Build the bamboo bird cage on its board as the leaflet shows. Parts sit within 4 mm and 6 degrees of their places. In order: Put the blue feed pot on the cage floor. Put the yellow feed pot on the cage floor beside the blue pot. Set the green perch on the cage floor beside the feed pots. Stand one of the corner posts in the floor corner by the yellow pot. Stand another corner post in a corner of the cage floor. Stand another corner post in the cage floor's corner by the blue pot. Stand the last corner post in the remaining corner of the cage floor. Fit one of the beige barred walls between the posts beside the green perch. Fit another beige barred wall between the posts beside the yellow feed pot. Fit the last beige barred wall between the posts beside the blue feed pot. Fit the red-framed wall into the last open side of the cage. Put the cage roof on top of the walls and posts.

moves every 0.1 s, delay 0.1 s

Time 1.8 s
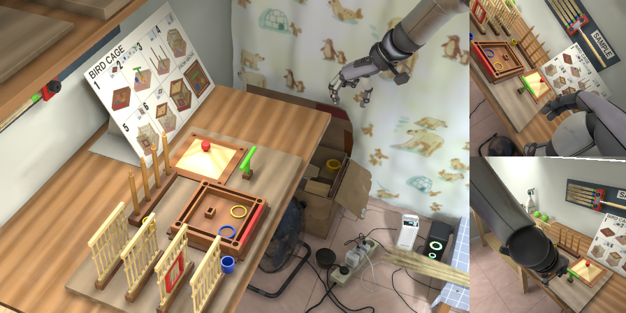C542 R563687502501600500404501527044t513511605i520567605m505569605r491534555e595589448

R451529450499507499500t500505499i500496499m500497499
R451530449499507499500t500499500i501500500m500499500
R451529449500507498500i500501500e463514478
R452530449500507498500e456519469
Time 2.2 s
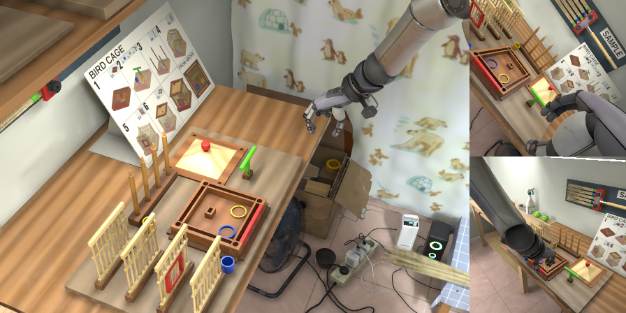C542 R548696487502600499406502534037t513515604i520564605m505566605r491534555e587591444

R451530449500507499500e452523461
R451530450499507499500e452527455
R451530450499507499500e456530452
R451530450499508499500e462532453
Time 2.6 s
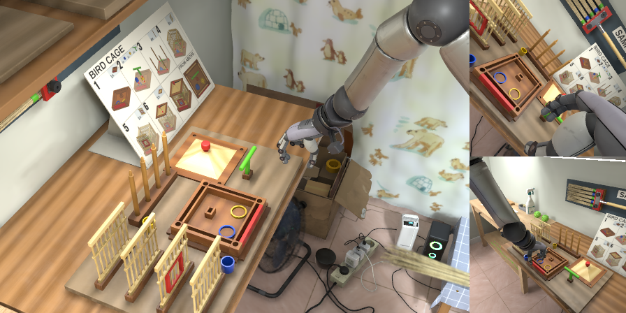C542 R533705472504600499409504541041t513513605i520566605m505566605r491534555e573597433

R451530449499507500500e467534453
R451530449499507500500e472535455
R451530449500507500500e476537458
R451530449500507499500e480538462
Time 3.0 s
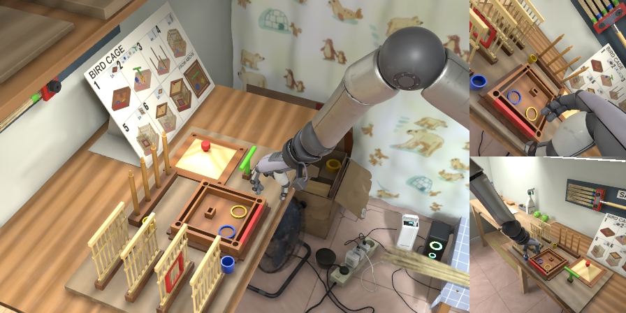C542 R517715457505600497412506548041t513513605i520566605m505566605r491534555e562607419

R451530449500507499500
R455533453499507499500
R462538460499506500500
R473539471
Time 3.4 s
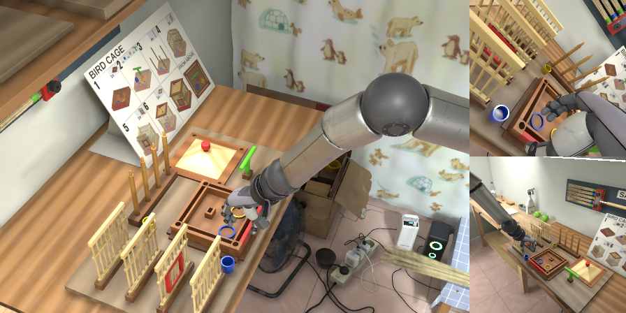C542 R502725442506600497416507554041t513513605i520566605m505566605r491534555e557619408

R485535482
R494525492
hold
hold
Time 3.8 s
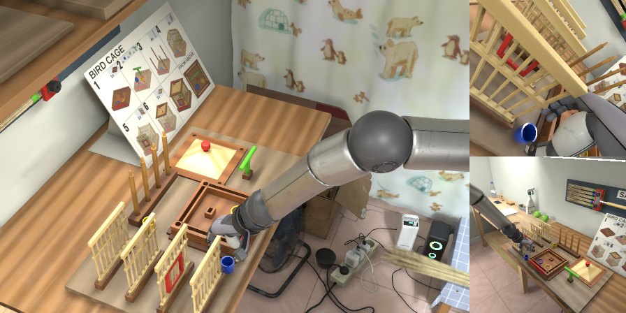C542 R495736434506600496418507557041t513513605i520566605m505566605r491534555e554631404

R500501499
hold
hold
hold
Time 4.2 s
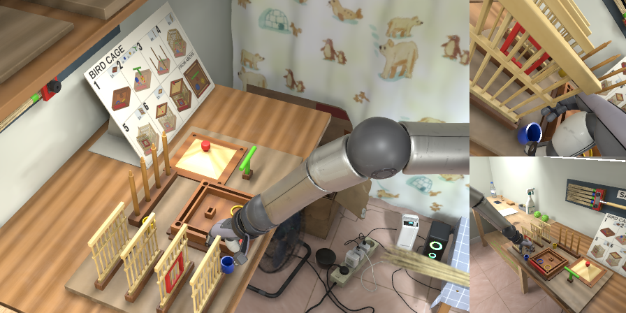C542 R495738434506600496418507557041t513513605i520566605m505566605r491534555e553633403

R501499500
hold
R502498500
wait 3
R501500500
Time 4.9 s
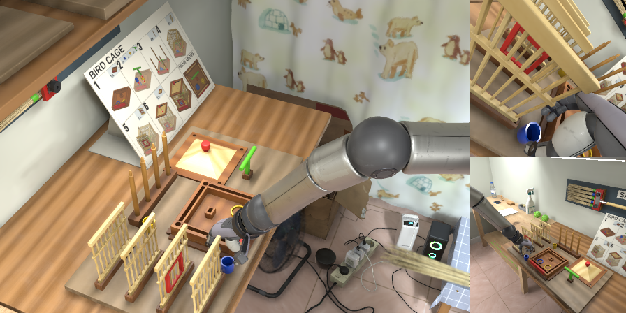C542 R496737434506600496418507557041t513513605i520566605m505566605r491534555e553633403

R501506500
R502512501
R502517501
R501517500
R501513500
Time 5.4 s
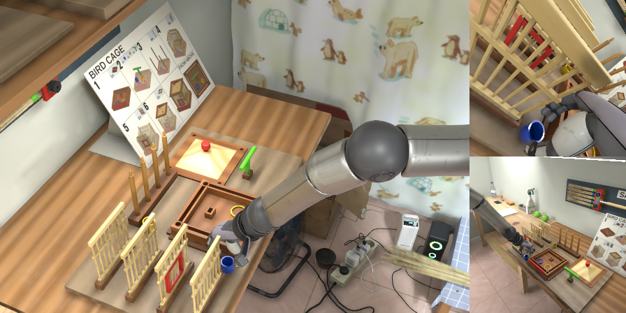C542 R496740434506600496418507557041t513513605i520566605m505566605r491534555e553635403

hold
hold
hold
hold
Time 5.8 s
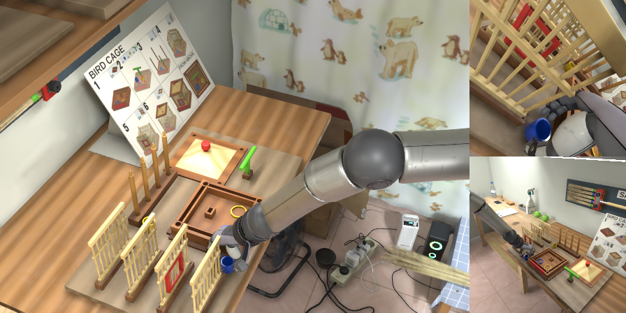C542 R496744435506600496418507557041t513513605i520566605m505566605r491534555e553639403

Rt500504500i500496500m500496500
Rt500505500i500495500m500495500
Rt500505500m500495500
Rt500505500i500495500m500495500
Rt500504500i500496500m500495500
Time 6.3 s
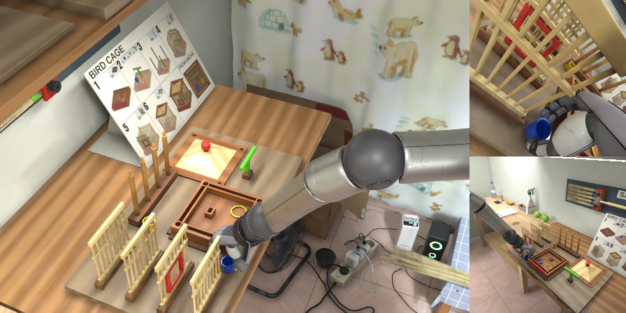C542 R496744435506600496418507557033t513517605i520562605m505562605r491534555e553639403

Rt500504500i500496500m500495500
Rt500502500i500496500m500497500
Rt500499500i500495500m500500499
Rt500504499i500499500m500498499
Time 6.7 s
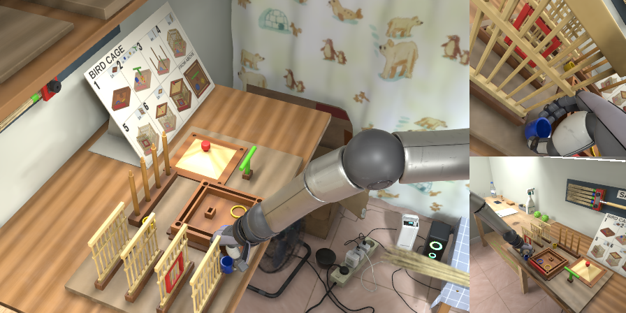C542 R496744435506600496418507557026t513519605i520557605m505558606r491534555e553639403

Rt501512497i500498499m500495498r500500499
Rt501515496i499497498m500493498r500500497
Rt501513497i499495498
R501498499
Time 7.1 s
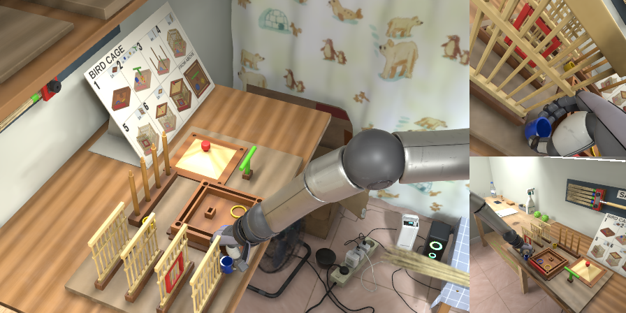C542 R496744435506600496418507557024t513521604i520557605m505557605r491534554e553639403

R501491500r500500498
R500482500500501500500r500500498
R500468504500503500500
R500459508500506500500r500500498
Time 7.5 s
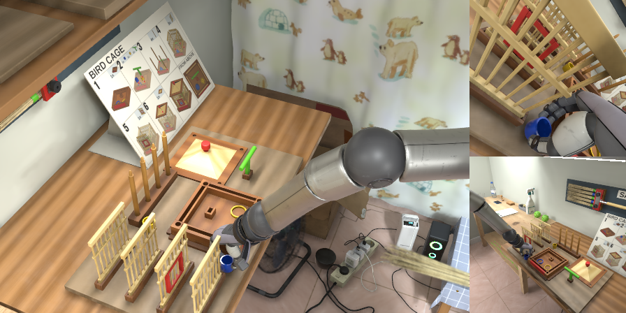C542 R496742435506600496418507557023t513521604i520557605m505557605r491534551e553637403

R501461517500512500500
R501470525500517500500t500511498r500501498
R500484531500521500500
R499495534500523500500
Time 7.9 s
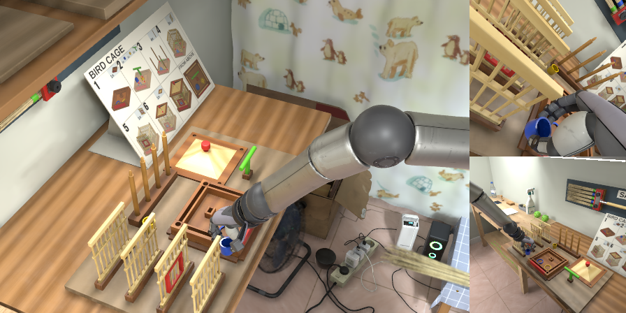C542 R496731439505600495424507565023t513521604i520557605m505557605r491534549e554628405

R499502535500524500500r500501499
R500506535501523500500
R500509533501522500500
R501512529501519500500r500501499
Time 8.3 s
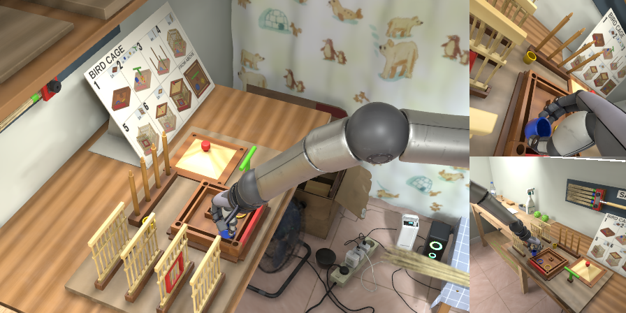C542 R495730450504600494443507582023t513521605i520557605m505557605r491535548e553631408

R500515519500513500500
R501517511500508500500
R501513504
hold
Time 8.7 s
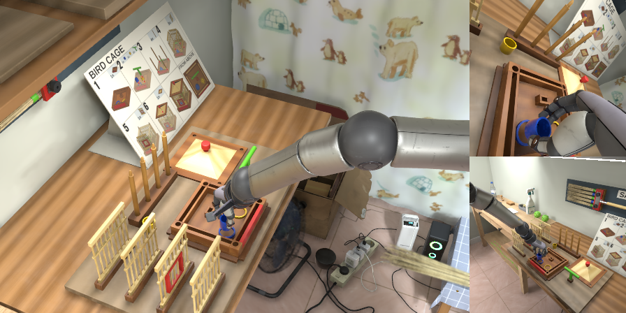C542 R495735457503600494457507590023t513521605i520557605m505557605r491536547e552638412

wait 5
R500499499
hold
hold
hold
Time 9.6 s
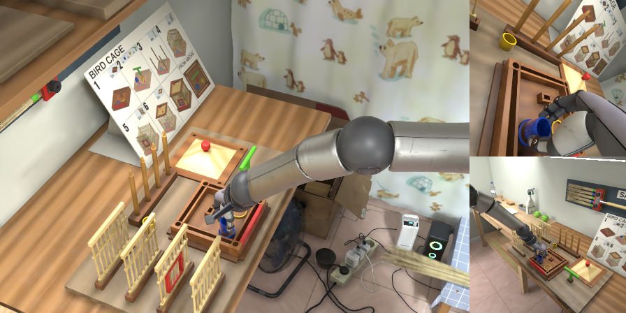C542 R495737457503600494458507591023t513521605i520557605m505557605r491536547e552640412

R501499499
R501500499501500499500
R501500499502500498500
R501500499
R501501499502500498500
R501503499
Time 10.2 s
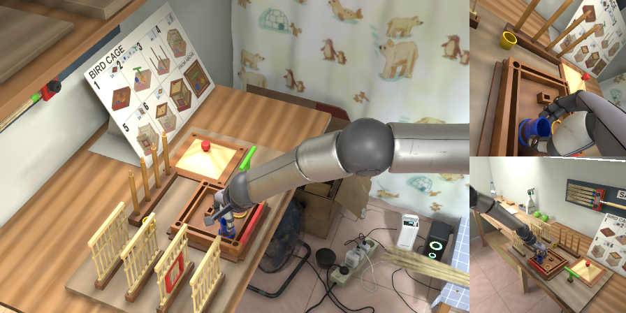C542 R495737457505600495459506591023t513521605i520557605m505557605r491536547e552641412

R501505499
R501506499
R501506499
R501507499
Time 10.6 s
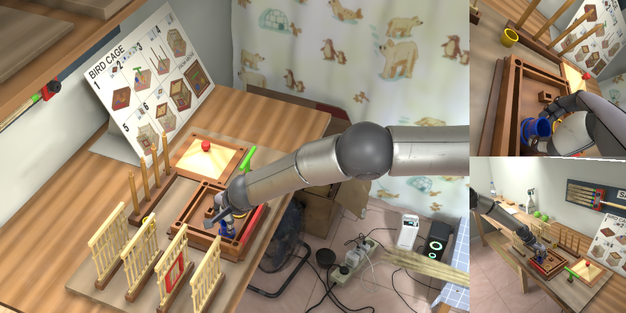C542 R495739457506600496459506591023t513521605i520557605m505557605r491536547e552642411

R501505500t499511497i500495499m500493497
R501503500
hold
hold
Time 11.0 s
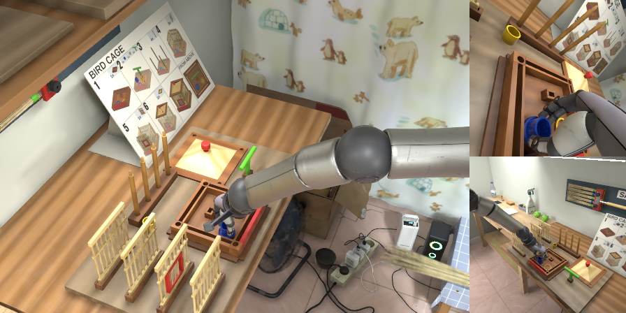C542 R495741457506600496459506591023t513521604i520556605m505557605r491536547e552644412

Rt500513497m500493498
hold
Rt501513497
Rt500507499i499498500m500496499
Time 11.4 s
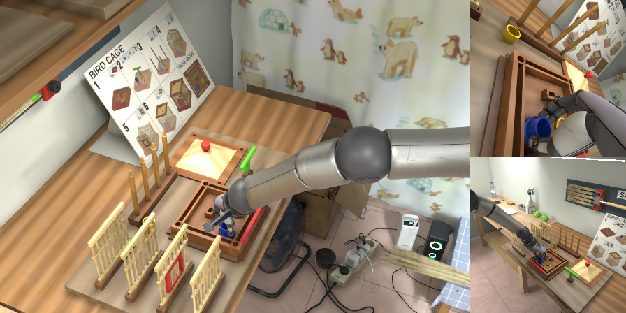C542 R495741457506600496459506591023t512521604i521556605m505557605r491536547e552644412

R500499499t500499500i500499500m500499500
Rt500498500i500501500m500501500
Rt500497500i500503500m500503500
Rt500497500i500504500m500504500
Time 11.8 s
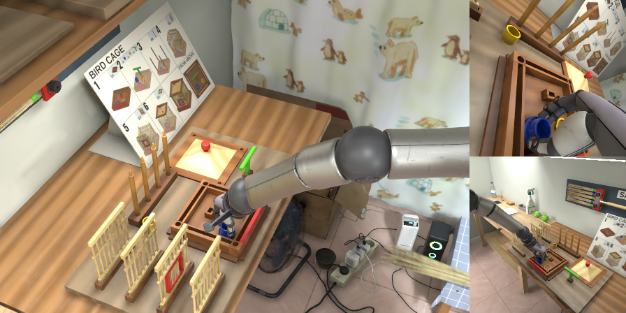C542 R495741457506600496459506591026t512519605i521557605m505558605r491536547e552644412

hold
Ri500502500r500499503
Ri500502500m500501500r500498505
Rm500501500r500498506
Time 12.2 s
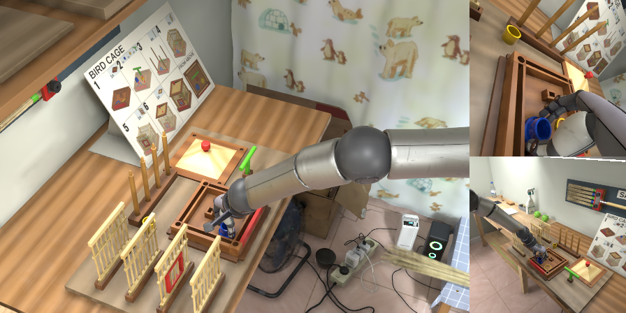C542 R495741457506600496459506591032t512516605i521561605m505562605r491536548e552644412

Rt501500500r500499505
R501494499
R501486499r500500502
R500475499501497500500i499500500
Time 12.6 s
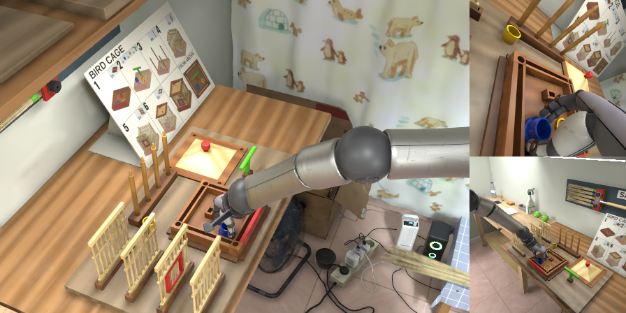C542 R495741457506600496459506591034t513516605i521562605m505562605r491534554e552644412

R498465499502491500500
R496460499503485500500
R495457498503480500500
R494457498504477500500
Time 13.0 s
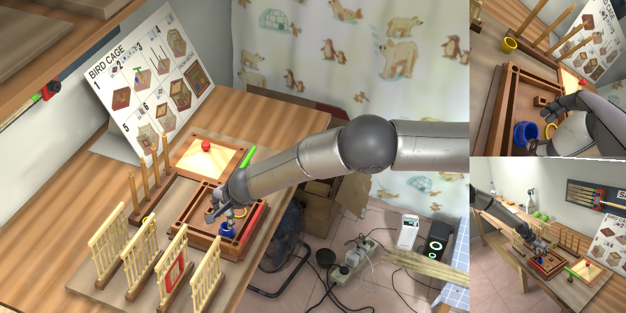C542 R494732457506600498453505588034t513516605i520562605m505562605r491534555e552636410

R494457498504475500500
R493457499504475500500
R493457498504475500500
R493457498504475500500
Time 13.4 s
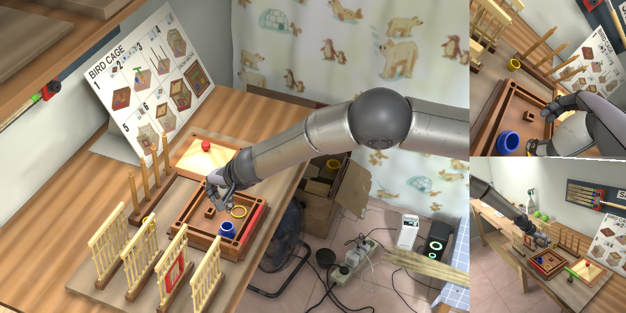C542 R492719457506600504432501573034t513516605i520562605m505562605r491534555e555624412

R493457498504475500500
R494458498504475500500
R494460499504477500500
R495469499503480500500
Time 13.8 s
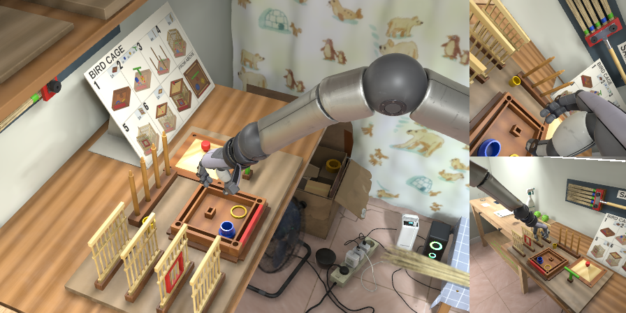C542 R490706457504599509415499553034t513516605i520562605m505562605r491534555e559613418

R496483499502485500500
R498495499
hold
hold
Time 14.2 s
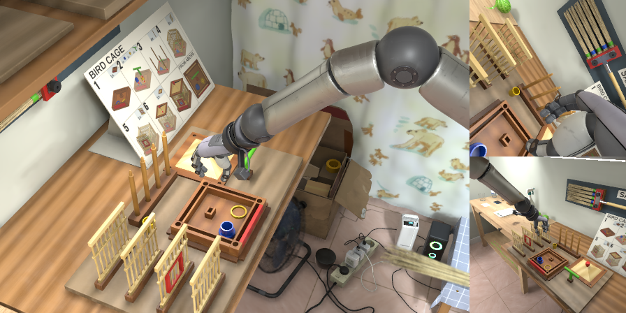C542 R488699457502599513407497536034t513516605i520562605m505562605r491534555e563608425

hold
hold
B501500500
B509500500
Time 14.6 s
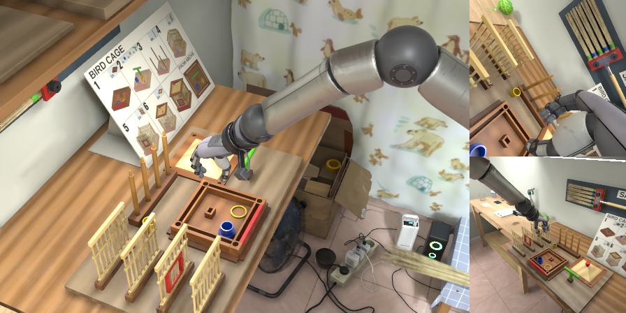C542 R488699457502599513406497535034t513516605i520562605m505562605r491534555e563608425

B524501500
B540501500
B551501500
B555501500
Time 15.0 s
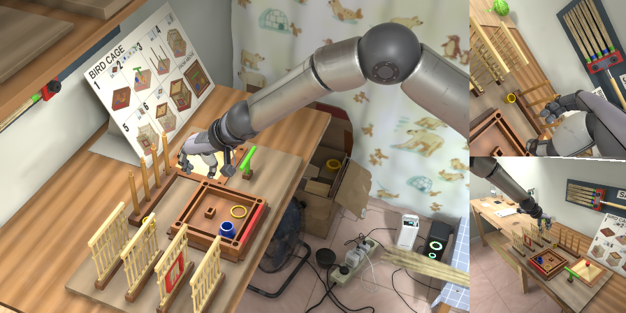C542 R478699459501599513406497535034t513516605i520562605m505562605r491534555e555608427

B553502500
B544501500
B529501500
hold
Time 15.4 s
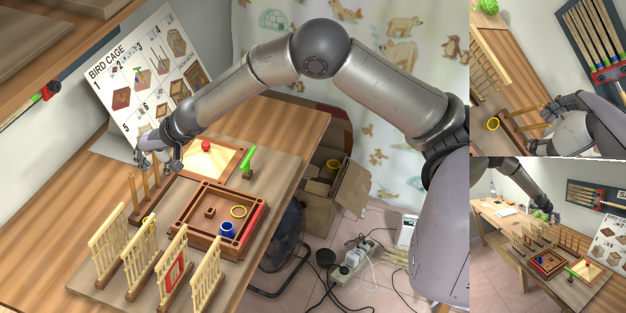C542 R456700463502599513406498535034t513516605i520562605m505562605r491534555e534608430

hold
hold
hold
R497503500500499500500
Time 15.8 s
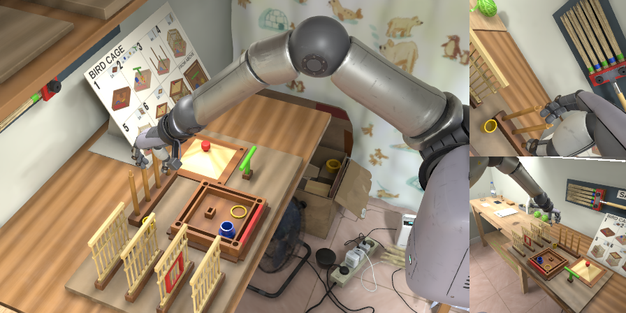C542 R457699463501599513406497535034t513516605i520562605m505562605r491534555e531607431

hold
R500500499
hold
hold
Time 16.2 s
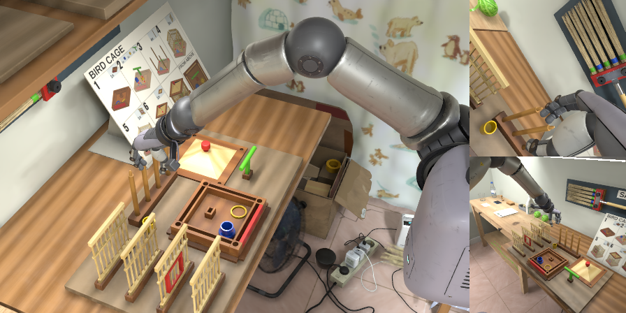C542 R456700463502599513406497534034t513516605i520562605m505562605r491534555e531608431

hold
hold
R500495499500498500500t500497500i500504500m500504500
R500492499501495500500
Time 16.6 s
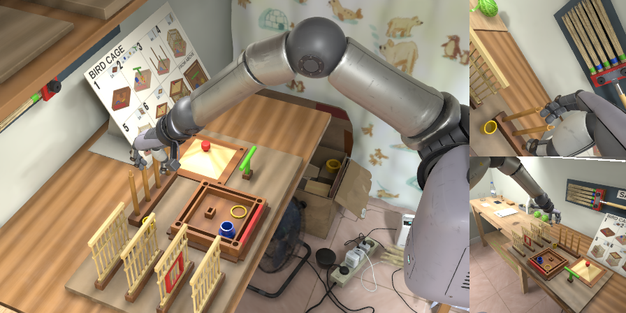C542 R456700463502599513406497534034t513516605i520562605m505563605r491534555e531608431

R499496499502490500500t500497500
R498504499503484500500
R497511499503480500500
R496515499504477500500
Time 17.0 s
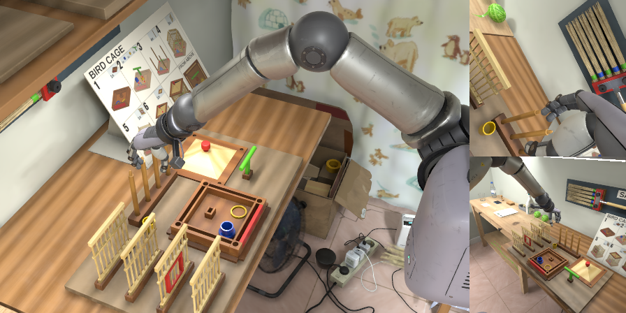C542 R455699463500599515403497524041t513513605i520566605m505566605r491534555e532607434

R496517498504476500500
R496517498504476501500
R496517498504476501500
R496517498504476501500
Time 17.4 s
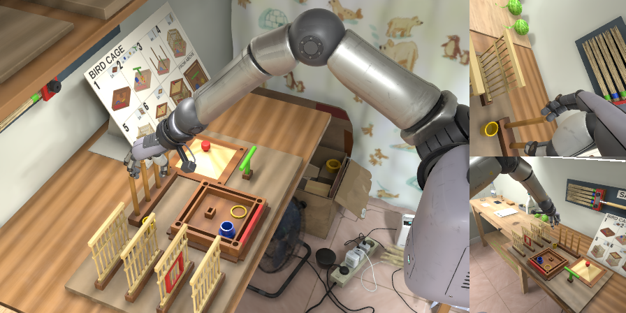C542 R454705463496598518400496498041t513513605i520566605m505566605r491534555e533612445

R496517498504475500500
R496517499504475500500
R496516500504476501500
R496515501504476501500
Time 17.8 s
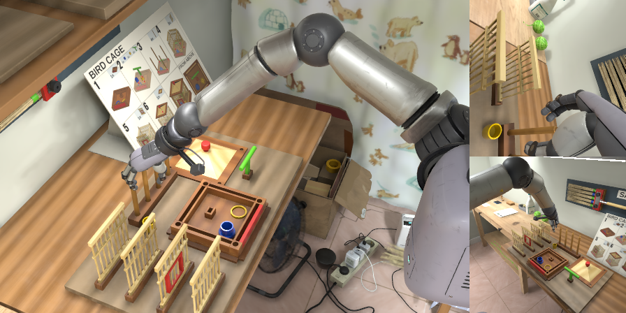C542 R452711462491597521404497472041t513513605i520566605m505566605r491534555e536621459

R497516501504476501500
R496518501504476501500
R496526501504476501500
R497536501504477501500
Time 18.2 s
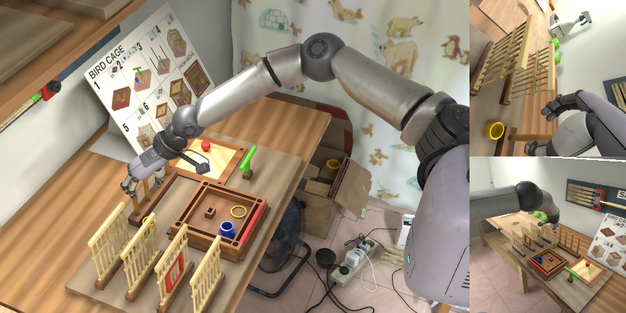C542 R451716462485596522414498449041t513513605i520566605m505566605r491534555e541636470

R498546500503482501500
R499551499502487501500
R500546499
R501536499
